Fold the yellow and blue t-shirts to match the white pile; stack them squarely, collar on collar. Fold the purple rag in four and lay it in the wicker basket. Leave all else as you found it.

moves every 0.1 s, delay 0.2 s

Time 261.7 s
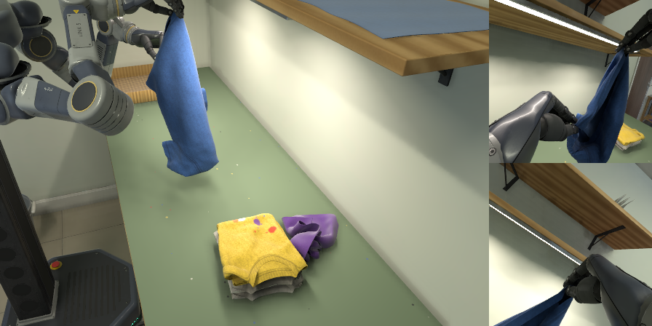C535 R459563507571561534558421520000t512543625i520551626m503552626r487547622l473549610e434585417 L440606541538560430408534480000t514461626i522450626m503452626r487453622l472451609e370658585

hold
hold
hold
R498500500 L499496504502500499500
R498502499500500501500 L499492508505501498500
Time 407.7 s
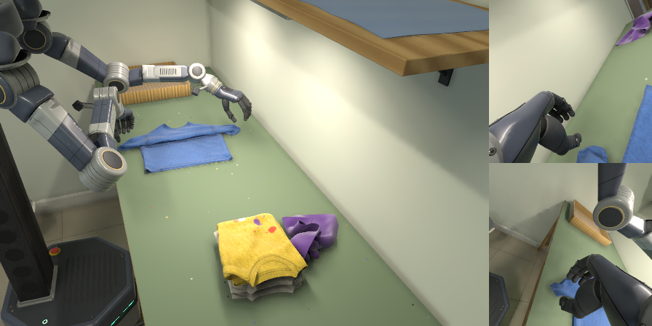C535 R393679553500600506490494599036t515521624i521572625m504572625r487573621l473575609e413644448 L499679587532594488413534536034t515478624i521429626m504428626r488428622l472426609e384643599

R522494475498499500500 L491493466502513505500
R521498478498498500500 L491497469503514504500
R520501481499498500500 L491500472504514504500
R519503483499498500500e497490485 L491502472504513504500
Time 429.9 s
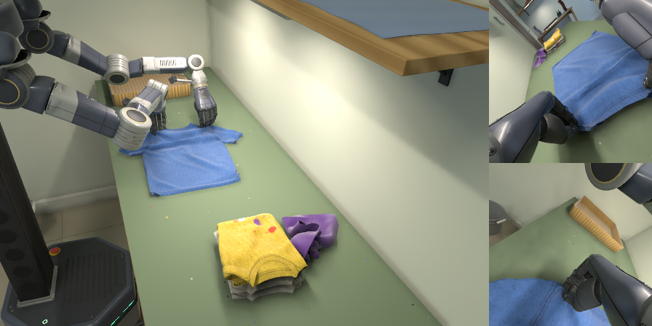C535 R416691582500600500465500594000t515534625i521549625m504548626r488547622l472549610e425633482 L462691596501600497464503593000t514461625i520450625m504452626r487452622l472451609e381639610

hold
hold
hold
R499500498
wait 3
R498499502 L498499502
R497499505 L497499505500499499500
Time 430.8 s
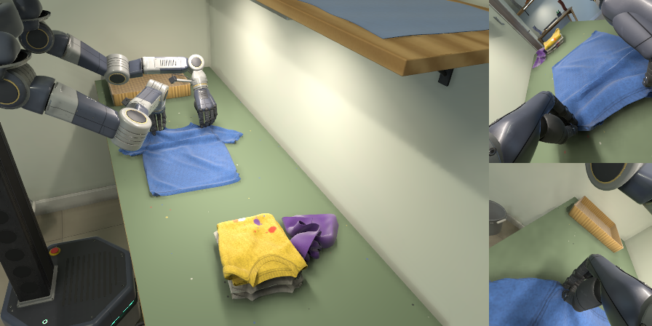C535 R415691582500600500465500594000t515534625i521548625m504548626r488547622l472549610e425633482 L462691596501600497464503593000t514461625i520450625m504452626r487452622l472451609e381639610

R496499507 L496499508499498499500
R495499509 L495499510
R495499510 L496499510499499500500
R496500510e500496511 L496500509
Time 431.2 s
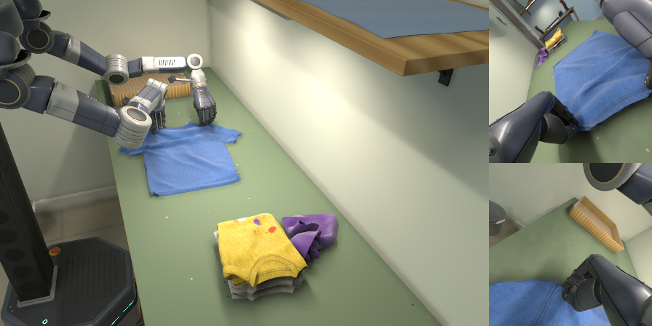C535 R414691586500600500465500594000t515534625i521548625m504548626r488547622l472549610e424633485 L461691599502600496463504593000t514461625i520450625m504452626r487452622l472451609e379640611

R495500509 L496500509500499500500
R496501508 L496500509
R496503508 L496503508500499500500
R496506507 L496506507
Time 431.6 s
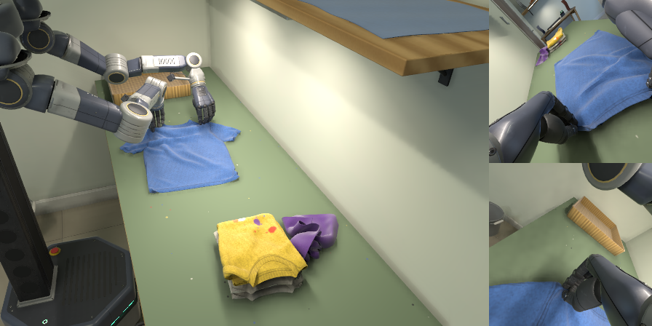C535 R413691590500600499465500594000t515534625i521548625m504548626r488547622l472549610e424632490 L460691604502600495461505592000t514461625i520450625m504452626r487452622l472451609e378640612

R497506506 L497506506
R498505504 L498504504
hold
hold
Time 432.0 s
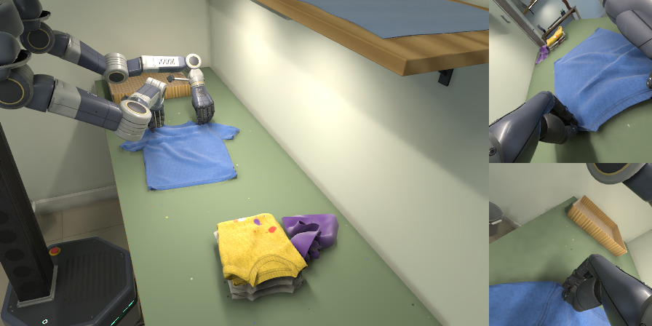C535 R412694593500600499465500594000t515534625i521548625m504548626r488547622l472549610e423633493 L459694607502600495461505592000t514461625i520450625m504452626r487452622l472451609e378639613

hold
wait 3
L498499498
hold
hold
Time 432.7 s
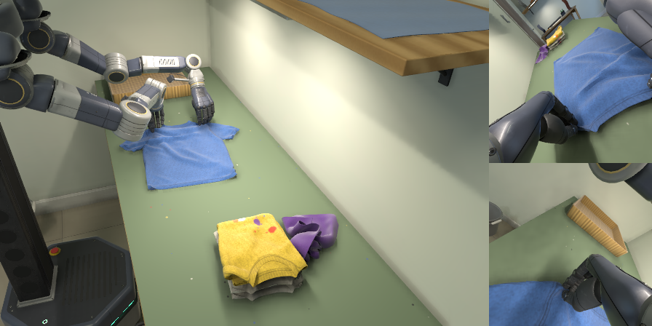C535 R412694593500600500465500594000t515534625i521548625m504548626r488547622l472549610e423633493 L459694607502600495461505592000t514461625i520450625m504452626r487452622l472451609e378640613

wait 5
Rt501514496i499495498m500496498r499502500l500501500 Lt503485495i500508497m501503498r500499500l500499500
Rt501506498i500504500m500505499r499508501l499509501 Lt502495497i501499499m500495499r500492501l499492501
Rt500497499i500514501m500513500r500515500l499515501 Lt501507500i501488501m500486500r500488500l499486500
Rt500493500i500516501m500516500r500519501l500517500 L499499499t501511500i500485501m500488499r500487500l500484500
Ri500516499m500514500r500512500l501509499 Lt500512500i500485499m500487500r501492499
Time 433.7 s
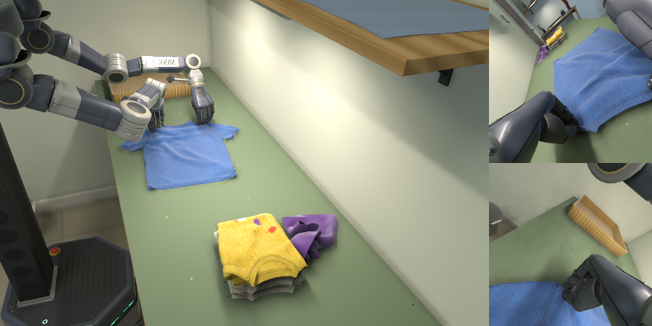C535 R412694593500600500465500594001t515534624i521549625m504551625r487552622l471554610e423633493 L459694607502600495461505592000t515461624i521449626m504449625r487448622l471446610e378640613

Ri500509499m500507500r500506499l501506499 Lt500507500i500493499m500493500r500493500l501494500
Ri500503500r500501499 Lt500502500r500495500
hold
Li500501500
